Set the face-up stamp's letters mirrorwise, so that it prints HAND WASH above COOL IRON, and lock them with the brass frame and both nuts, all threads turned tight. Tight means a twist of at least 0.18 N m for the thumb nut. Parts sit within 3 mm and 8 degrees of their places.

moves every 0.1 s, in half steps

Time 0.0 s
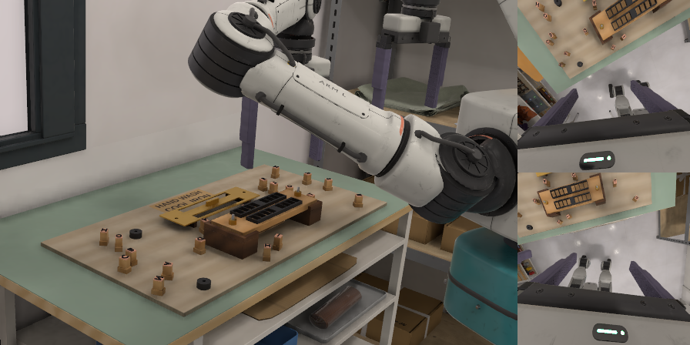C519 R574577579500600500585500553128e648522580 L515593533500600500585500553128e492537462

hold
B504500496
B515500485
B529499471
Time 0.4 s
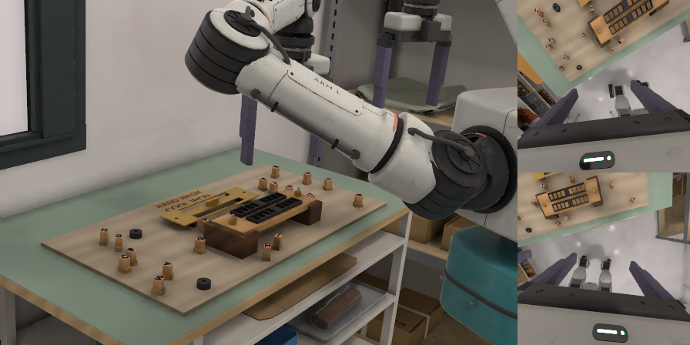C519 R575576583500600501587500550128e648522582 L514593539500600501587500550128e490537467

R499504507 B543498459
L499502507 B552498450
B558498444
L501500501 B559497442
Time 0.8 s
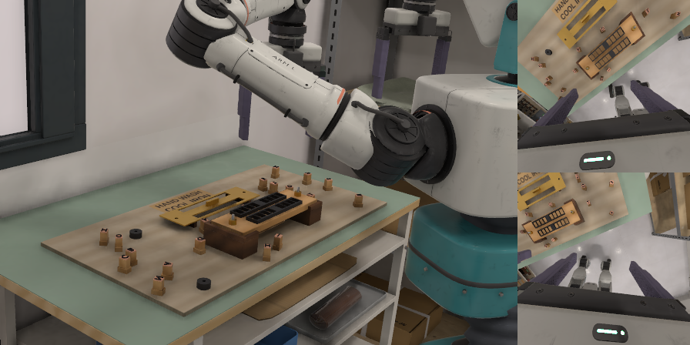C519 R581577611500600500593500536128e653522595 L514593576500600500593500536128e480537505

R501500501 B556497445
B549497451
B539498461
B526499474
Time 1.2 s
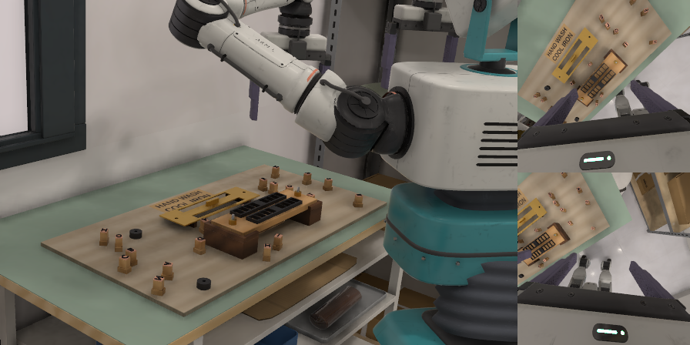C519 R590577633500600500597500522128e660522609 L520594609500600499597500523128e475537546

B511500489
R497498494 L498498493 B502500503
L498498493 B500500517
B502500530
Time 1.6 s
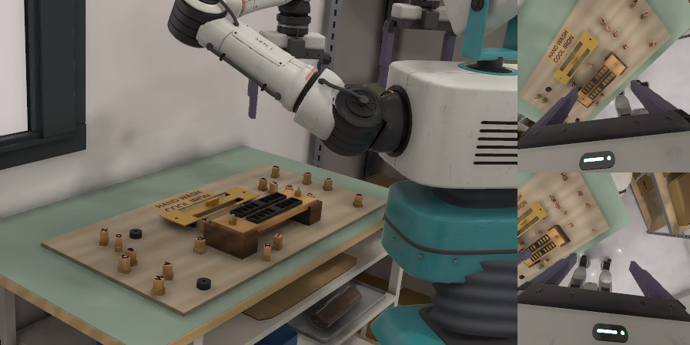C519 R587577634500600500597500525128e659522612 L517593607500600500597500525128e475537549

R497500503 L497502503 B505500542
R497500500 B507500552
L499500499 B508501561
R499500499 L500500497 B508501568
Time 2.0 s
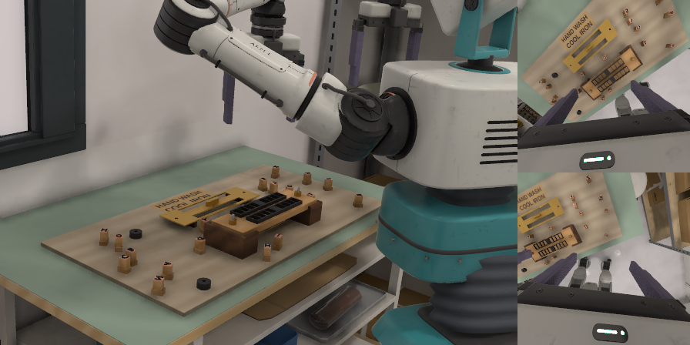C519 R568577633500600500591500541128e644522622 L503593595500600500591500541128e471537531

B509500572
L499500499 B509500574
B508501574
B508501571
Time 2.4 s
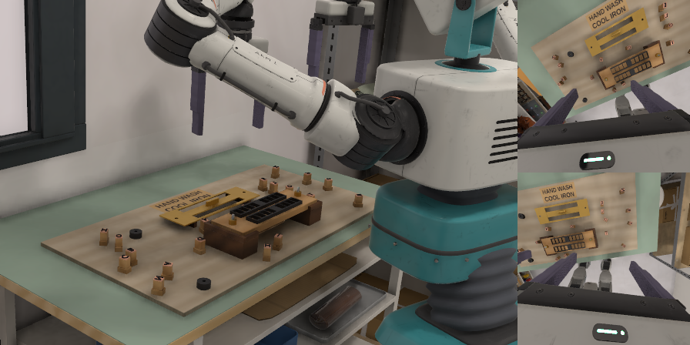C519 R543577626500600500580500560128e620522633 L488593574500600500580500560128e472538505

B508500565
B507500558
B505500549
L501500501 B504500537
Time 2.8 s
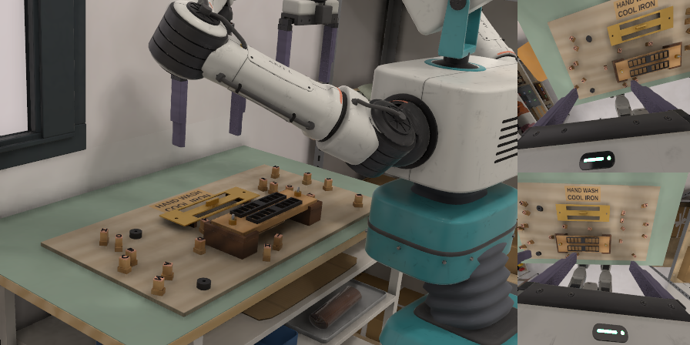C519 R526577617500600500569500573128e599522637 L481593557500600500568500573128e477538485

B503500525
R503500503 B502501512
L500500503
hold
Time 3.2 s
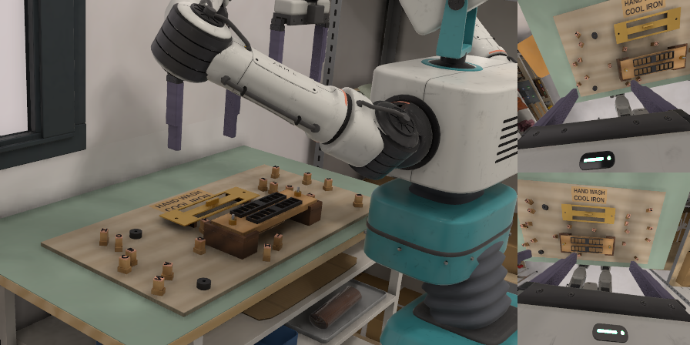C519 R523577615500600500566500575128e593522638 L480593554500600500566500575128e478537480

hold
hold
hold
R500514500500500500460 L496500499500494500460
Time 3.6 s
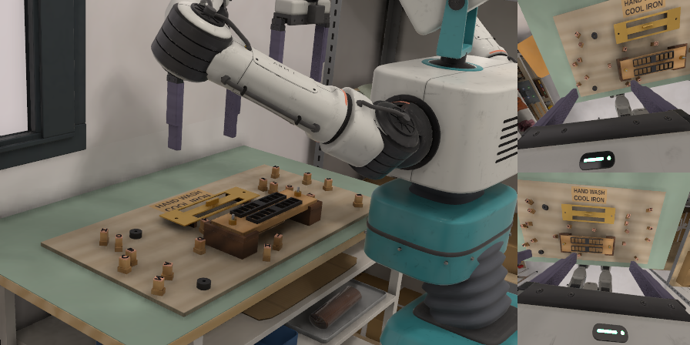C519 R523577615500600500566500575128e594522638 L480593554500600500566500575128e478537480

R500532500500500500460 L488500495500482500460
R492558500500502500460 L474504487500456500460
R476578500500504500460 L459510479500432500500
R447592496500508500460e452534494 L446530473500412500500e501512474
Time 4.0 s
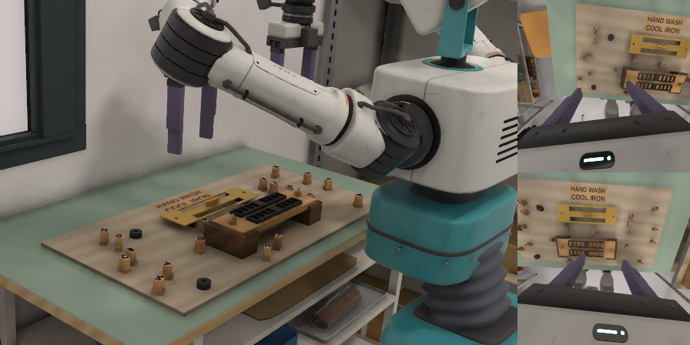C519 R519591615500600500568500573088e591526640 L473595551500600500531500595096e478539478

R423598493500512500460e431540478 L438554471500398500460e500518473
R417600493500514500460e425548473 L435576468500394500460e497528473
R429600495500514500463 L435592468500394500460e495534476
R455598497 L437598468499394501460
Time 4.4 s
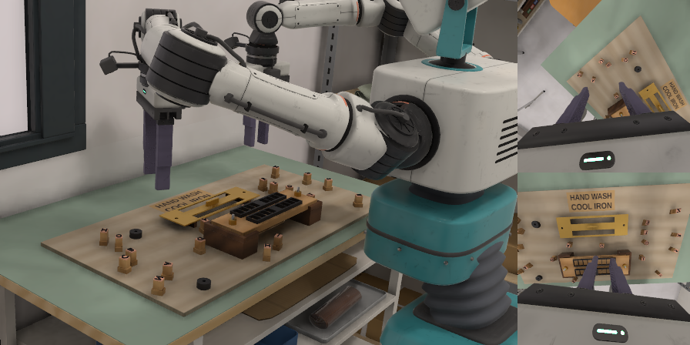C519 R503613614501600500575499567028e576537635 L459613544501600500453500588063e478544472

R479598500 L439600469499396501460e491546483
R493598502500502503500 L448598474501410501476e491548486
R500596500 L459596479501430501500
R501588499 L477586487500458503500
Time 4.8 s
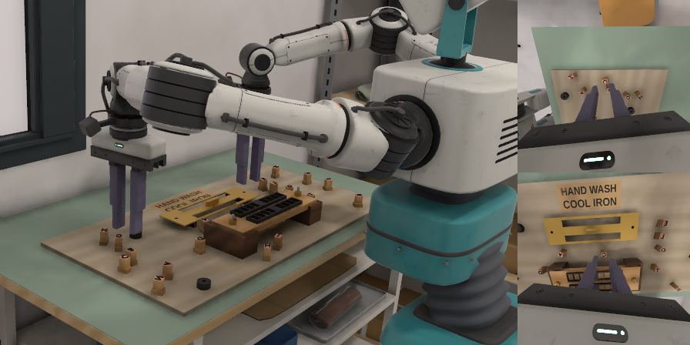C519 R502635614501600500575500566028e571547636 L448635539501600500411501545028e476554470

R499574501 L490572496500482503500e492534503
R500546500 L497548500
R500522500 L499524499
R501508501 L500506500
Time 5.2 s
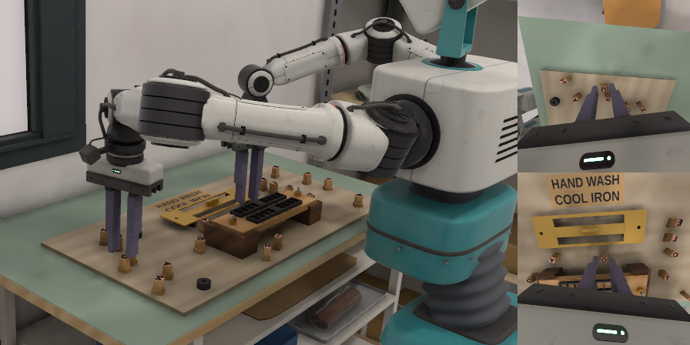C519 R502644614500600500575500566028e570553637 L447644538500600500409500541028e475559470

hold
R500500500
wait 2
R500502500500498500500
R500506500501496501500
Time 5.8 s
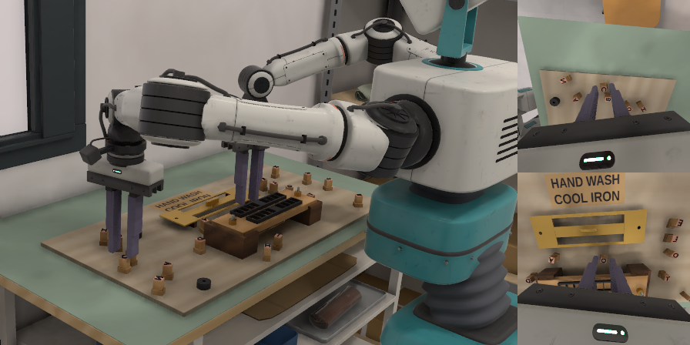C519 R502644614500600500575500567028e570553637 L447644538500600500409500541028e475559470

R500508500
R500510500
R499512501
R500514500
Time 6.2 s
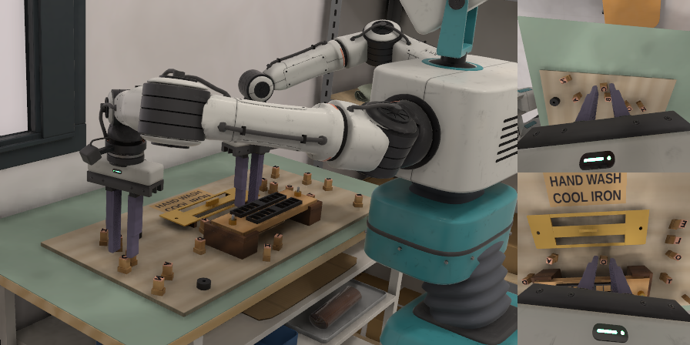C519 R502646614500600500574500567028e570554637 L447644538500600500409500541028e475559470

R500516500e496504496
R500516500e496504496
R500512500e496508499
R500510500e499502499
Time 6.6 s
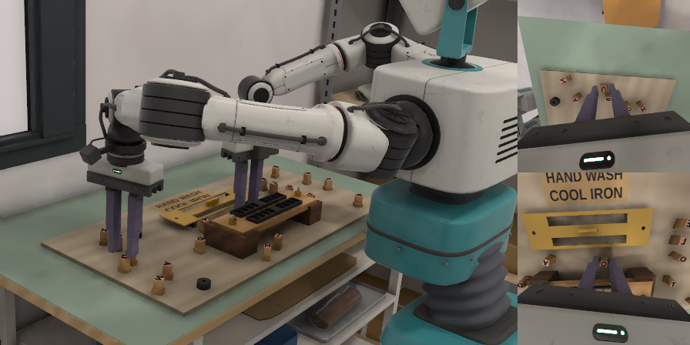C519 R502650614500600500574500567028e569556637 L447644538500600500409500541028e475559470

Re499500499
hold
hold
R500500500500500500481
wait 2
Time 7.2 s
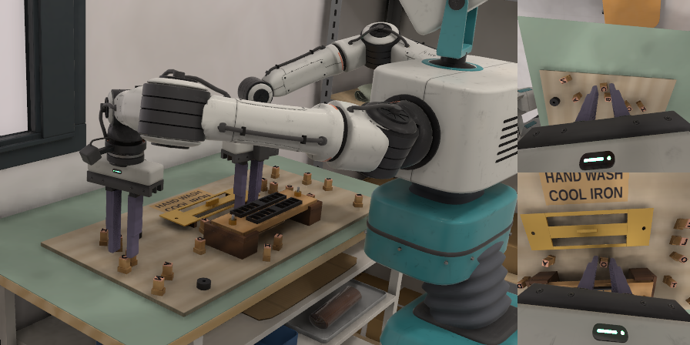C519 R502650614500600500574500567028e569556636 L447644538500600500409500541028e475559470

hold
hold
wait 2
R500492500 L500498500
R500480500499498499500 L500496500
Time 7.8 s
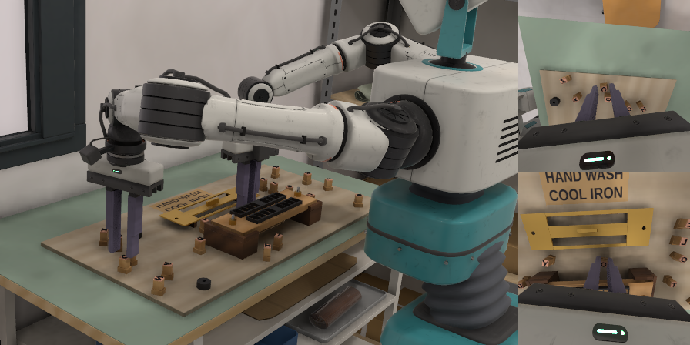C519 R502649614500600500574500567015e569555636 L447644538500600500409500541028e475559470

R504456498499494499500 L503496500
R508438497500484500500 L504496501
R521432492500458500500 L503498500
R533442487500432500500e526468516
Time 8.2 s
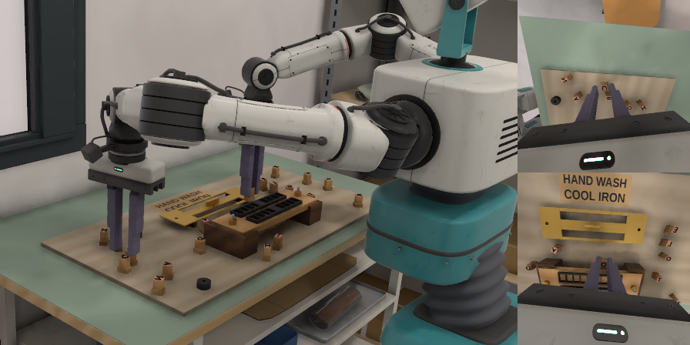C519 R504637613500600500562500579015e572550638 L448643538500600500409499541028e475559470

R542464484500410500500e529474518 L501502499
R548484479500398497500 L500504500
R551496479500394497500 L500504500
R550500480500394500500e525504523 L500504500
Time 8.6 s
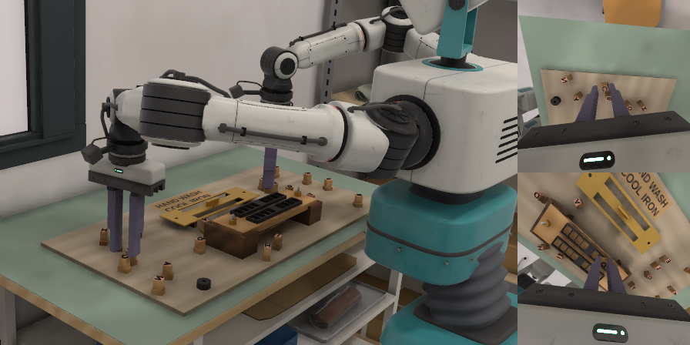C519 R514632609500600500493500600015e579547643 L448643538500600500409500541028e475559470

R548502479500396500500e527500521
R546500479500400500500e519504517 L500500500
R537502485500420497500
R525504490500446497500
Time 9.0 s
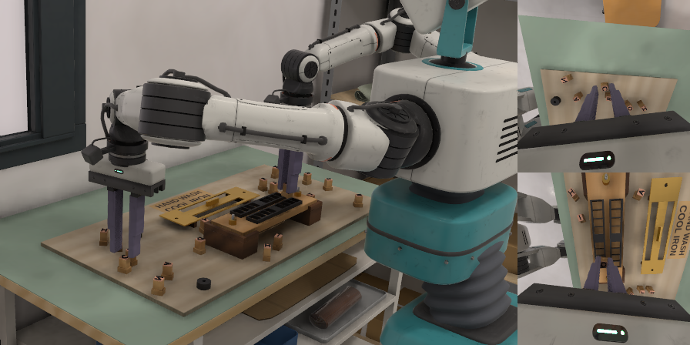C519 R524632605500600500429500570015e584548648 L448644538500600500409500541028e475559470

R512506495500472500500
R504504498500490500500
R501504499
hold
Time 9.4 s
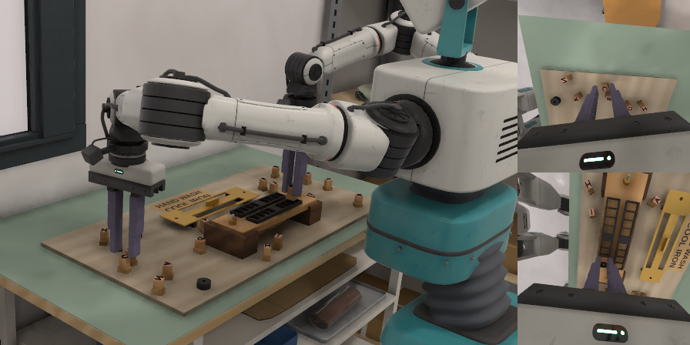C519 R526633604500600500420500560015e584549648 L448644538500600500409500541028e475559470

hold
hold
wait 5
R497502500 L497502500500500497500
R496504499 L497504500
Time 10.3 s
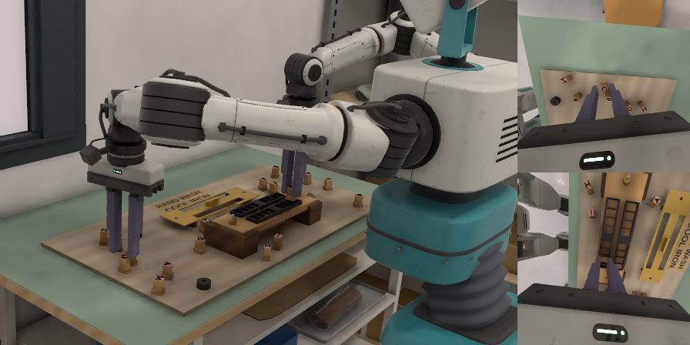C519 R525634604500600500420500560015e584549648 L448644538501600500409501541028e475559470

R496506499 L497504500
R499508499 L497504500
R500510500 L499506499
R500512500 L500508500
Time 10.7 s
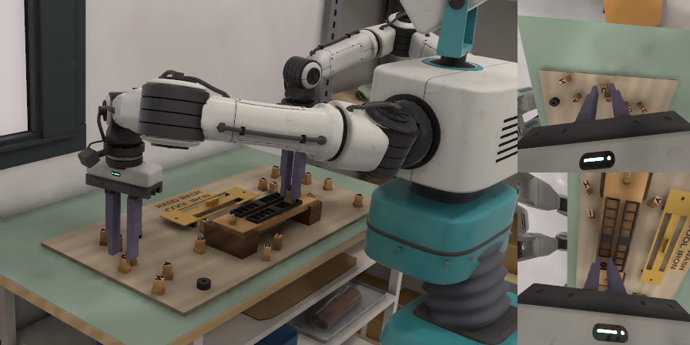C519 R525636604500600500420500560015e583550648 L447645538501600500409501541028e474559471

R500512500 L500512500
R500508500 L500514500
R500504500 L500516500
L500516500
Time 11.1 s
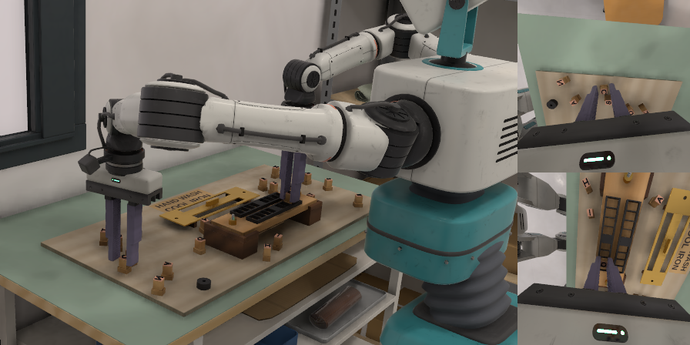C519 R525637604500600500420500560015e583551648 L447648538501600500409501541028e474560471

L500514500
L499510501
hold
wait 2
R500502500500500500512 L501500499500500500481
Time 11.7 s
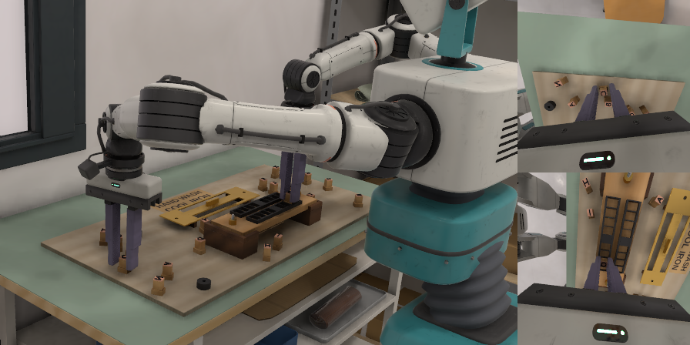C519 R525637604500600500420500560015e583551648 L447650538501600500409501541028e474561472

hold
hold
hold
hold
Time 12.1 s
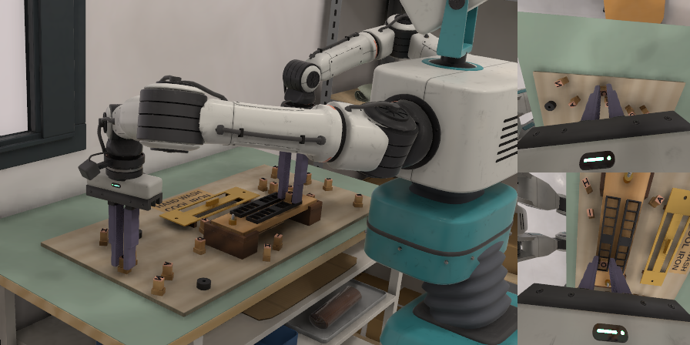C519 R525637604500600500420500560027e583551648 L448650538501600500409501541015e474561472

hold
R500492500 L499496501
R500480500 L499490501
R500472503 L503470503499504501500
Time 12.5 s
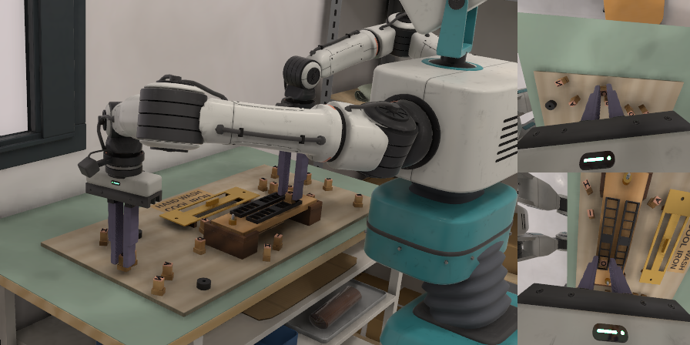C519 R525634604500600500420500560027e583550648 L447648538501600500409501541015e474561472

R502470504500502500500 L509444508499510501500
R502476513500508500500e516480503 L524424521500528500500
R506488527500518500500 L547416540501556499500e502466513
R509496543500530500500 L567426557500580500500e497462533
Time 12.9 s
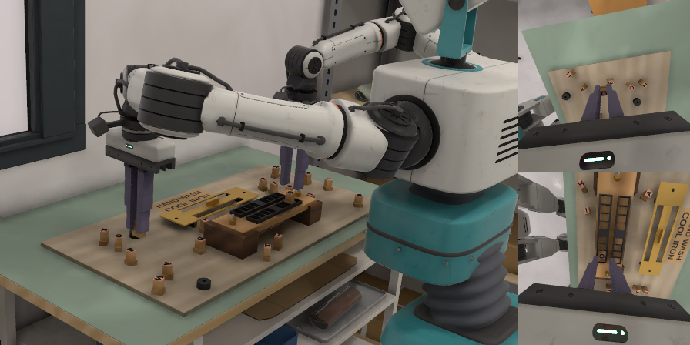C519 R526630608500600500426500568027e586547649 L455632545500600501426499568015e475556472

R513500560500542500500 L582450571499596499500e491470551
R515502576500550500500 L590476576499604499500e489478563
R517500583500556500500 L592492577500606500500e491482570
R519500587500558500500 L592500577501608499500e493490577
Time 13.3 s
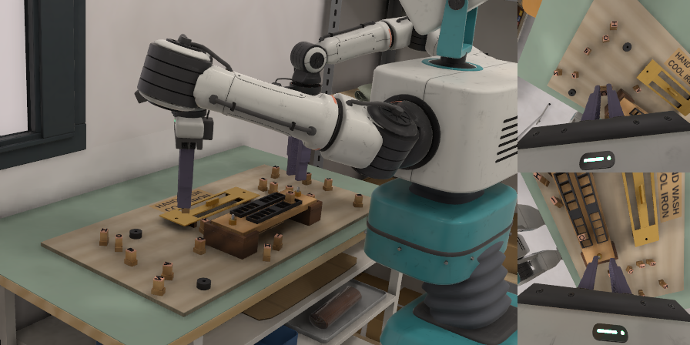C519 R529630625500600500458500591027e595547654 L474627562499600500497500600015e473550485

R519500590500560500500 L589500577500608497500e494496584
R519500590500560500500 L589500577501606499500e500494586
R519500590501560499500 L591500579501606499500e506494592
R520500588501560499500 L592500577501608499500e512498594
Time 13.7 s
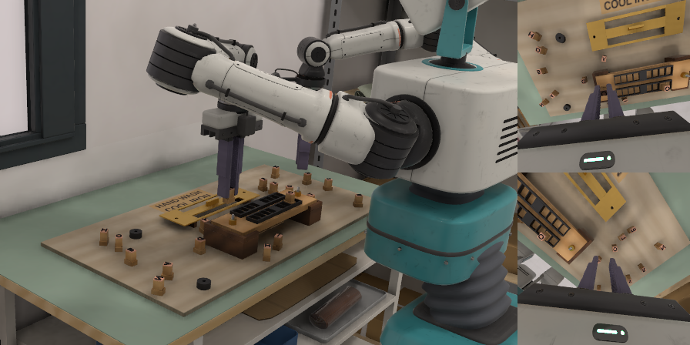C519 R534630644500600499503501600027e605548658 L494627579500600499571501570015e473548505

R519500587501560501500 L589500577501608499500e519504598
R517500588501558501500 L589502577501608499500e526508599
R517500588501558499500 L589500577501608499500e533510597
R517500583501556499500 L588500576501604499500e539510591
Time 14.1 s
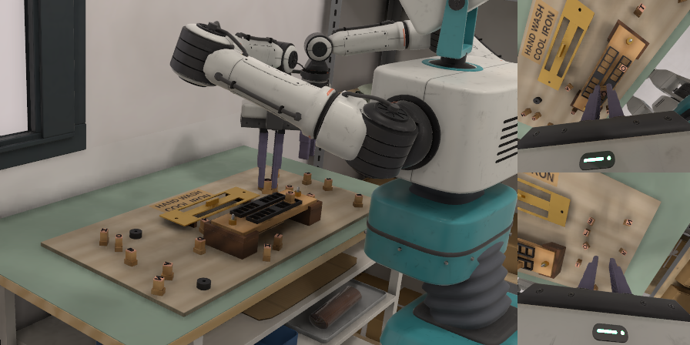C519 R538630664500600500547500588027e611549660 L514627596500600499600500496015e479550528

R517502574500552500500 L583500572503600500500
R515512562500542500500 L571502561503586500500
R509526546501530501500 L550508543503562500500
R504540528503518500500 L527518524501536499500
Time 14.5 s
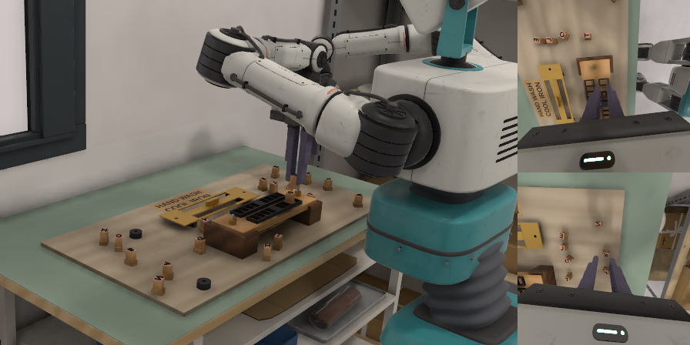C519 R541634676500600500570501571027e613551661 L528628608500600500582500443015e488553544

R502554513501510499500 L510530509500514500500
R499550504 L503530503
R499534501 L500520500
R500516500 L500510500
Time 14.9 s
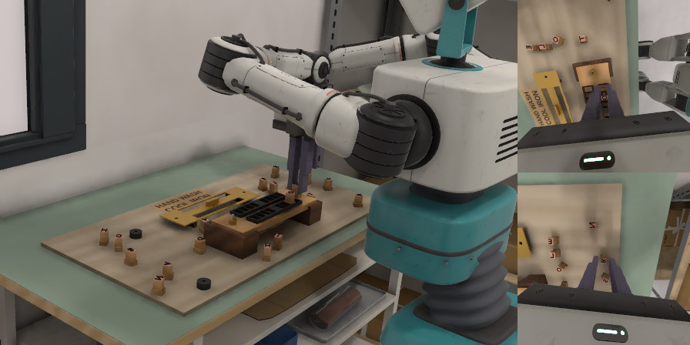C519 R541643677500600500572500569027e611556662 L529633608500600500580500440015e489556546

hold
hold
hold
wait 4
R501504499 L499502499
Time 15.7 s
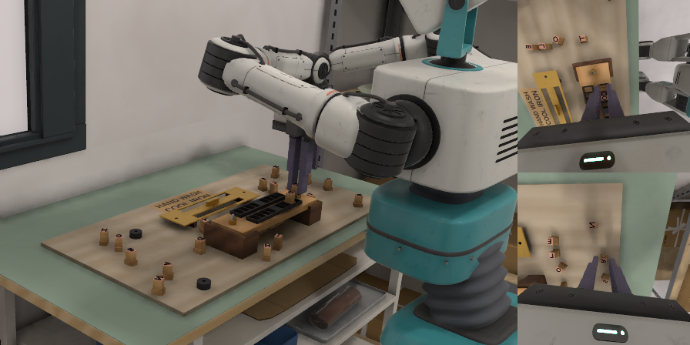C519 R541644677500600500572500569027e611556662 L529633608500600500580500440015e489557546

R503506497 L496504499
R501508499 L499508499
R500510500 L500508500
R500512500 L500510500
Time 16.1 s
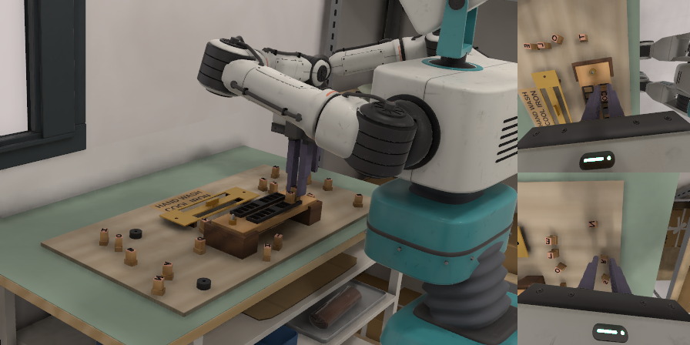C519 R541646677500600500572500569027e611557662 L528635608500600500580500440015e488557546

R500514500 L500512500
R500516500e497500500 L500512500e501498499
R500516500 L500508500
R499512499
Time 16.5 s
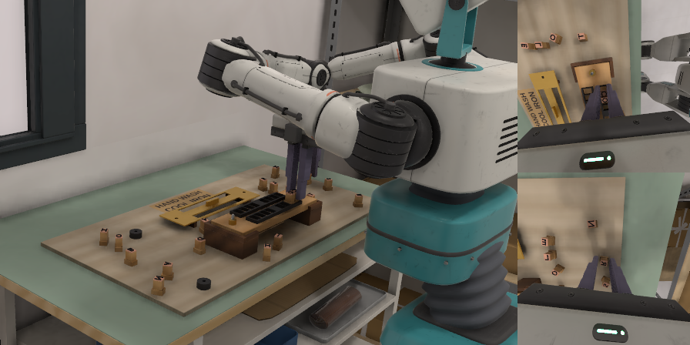C519 R541649677500600500572500569027e611558662 L528637608500600500580500440015e488557546

R500510500 L500502500
hold
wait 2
R500500500500500500481 L500502500500500500512
hold
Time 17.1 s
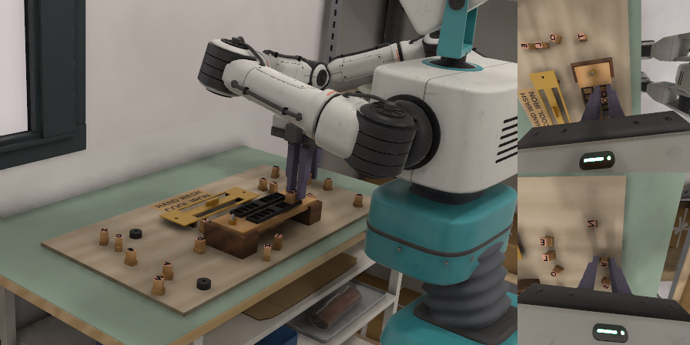C519 R541650677500600500572500569027e610559662 L528637608500600500580500440015e489557546

hold
hold
hold
hold
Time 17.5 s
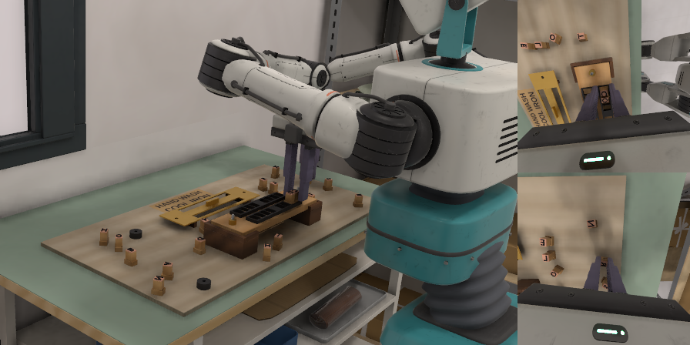C519 R541650677500600500572500569015e610559662 L528637608500600500580500440027e489558546

R498496496500498500500 L500492500
R497490489500492500500 L500480500
R488470465500480500500 L497470497
R478442432500464500500 L496466496501502499497
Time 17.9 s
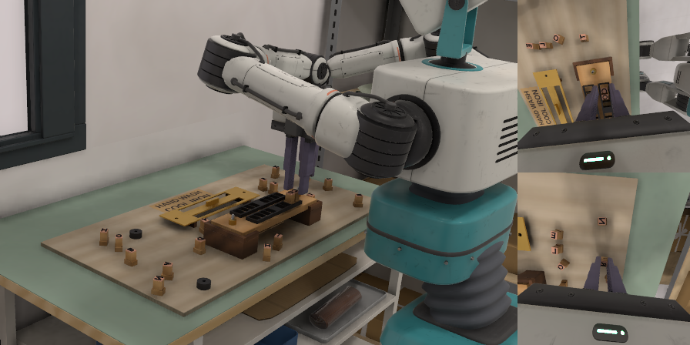C519 R539645671500600500564500577015e610557662 L528632608500600500580500440027e488556545

R469422402500448500500e487458488 L485474481501508499500
R464416382500436500500e474452482 L467488456500516500500
R459428372499430499500e459458477 L444496434500526500500
R459452369499430499500e448472474 L427500413500534500500
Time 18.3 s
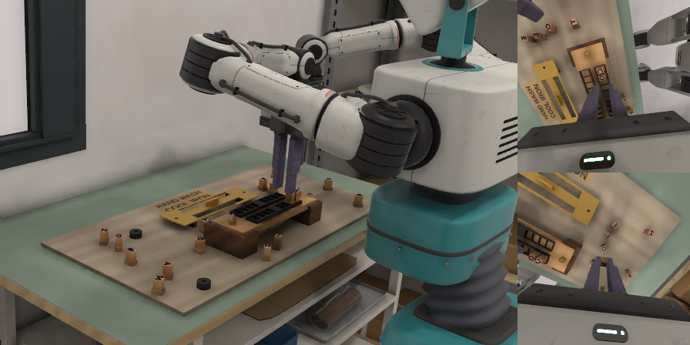C519 R531629645500600501520499598015e605547658 L519630597500600501570500429024e482554535

R458476371499430499500e439484472 L417500401500540500500
R459492372497428500500e432492468 L414500395497542500500
R461498370497428500500 L414500395497542500500
R459500369499430501500 L414502395499540501500
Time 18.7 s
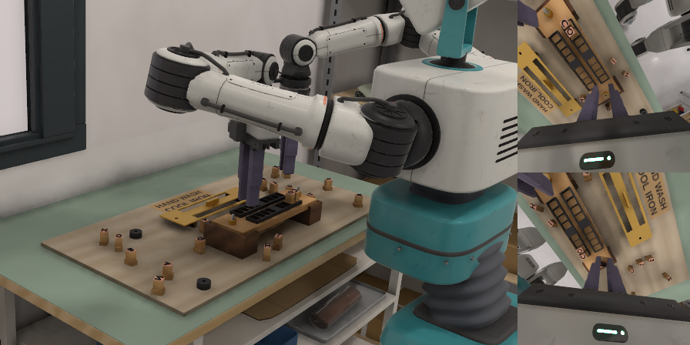C519 R522627617500600500466500594015e590545651 L500630574500600501544500410024e471556508

R459500372500432500500 L412502394499540501500e492512369
R459500375500432500500 L412500394499542501500e505514372
R465504390499440501500 L414500395497542500500e515518376
R473510416499454501500 L415502397497542500500e524522387
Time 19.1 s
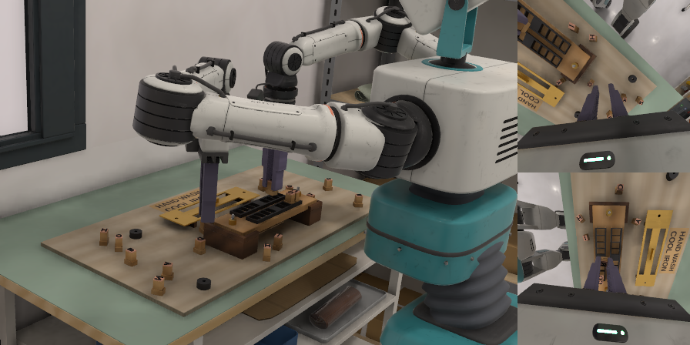C519 R514627591500600501426500567015e573547638 L481630551501600500515500401024e472560479

R485518448499470501500 L423510406499538501500e529520402
R492528476 L435526423499532501500
R497530494499496501500 L453542447499522501500
R499522501 L474554472499512501500
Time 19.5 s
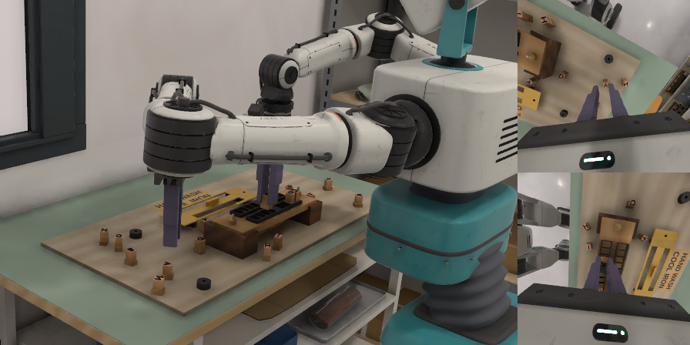C519 R512633586500600500419500559015e568550634 L469637536500600500494500400024e478565462

R500510503 L491550489
L499532499
L500516500500500500500
R500500500
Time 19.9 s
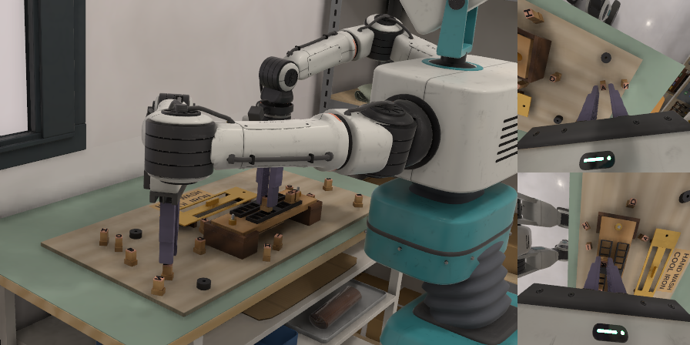C519 R512634586500600500420500559015e568551634 L468643535500600500493500400024e478567461

hold
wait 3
R499502499 L500504503
R499504499 L500506503
R500506500 L500508503
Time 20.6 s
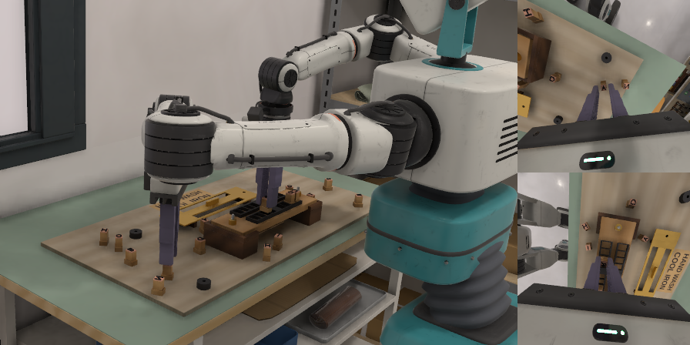C519 R512634586500600500420500559015e568551634 L468644535500600500493500400024e478567462

R500508500 L499508501
R500510500 L500512500
R500512500 L500516500
R500510500 L500516500
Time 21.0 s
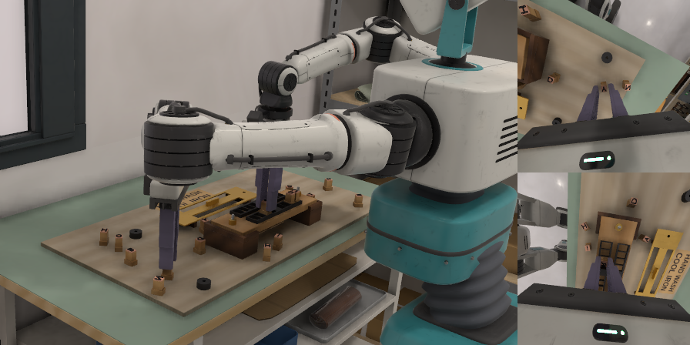C519 R512636586500600500420500560015e568552634 L468647536500600500493500400024e477568462

R500506500 L500516500
R500504500 L500512500
L500508500
L500504500
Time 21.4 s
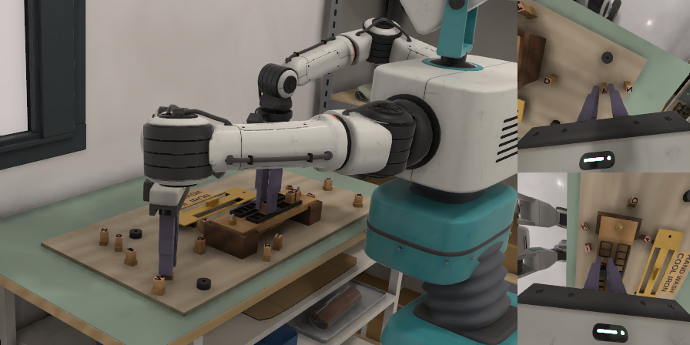C519 R512637586500600500420500560015e568553634 L468649536500600500493500400024e477569462

hold
hold
R500502500500500500512 L500500500500500500483
hold
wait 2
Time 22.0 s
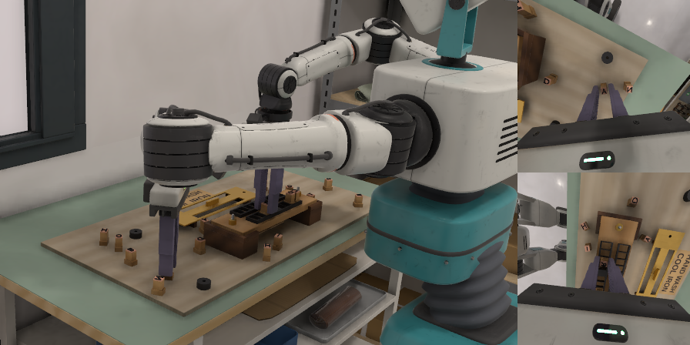C519 R512637586500600500420500560027e567553634 L468649536500600500493500400018e477569462

hold
hold
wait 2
R500492500e501486496 L500496500
R500480500e504484498 L500488500
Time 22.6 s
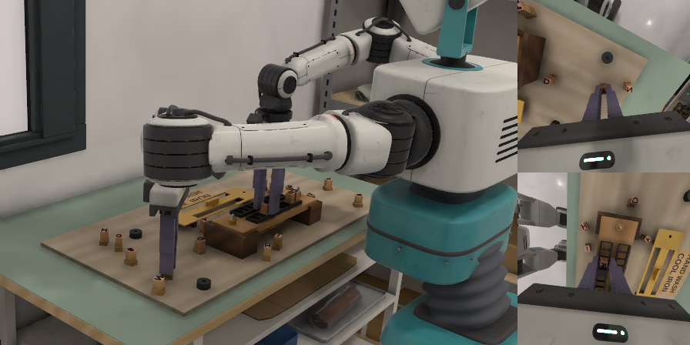C519 R512637586500600500420500560027e568552634 L468649536500600500493500400012e477569462

R503472500e506488503 L502470504500496500500
R503468506500504500500e509486505 L506444511500490500500
R511474523500516500500e519482515 L520428529500472500500
R524488548500534500500e536484532 L538424556500444500500e481466551
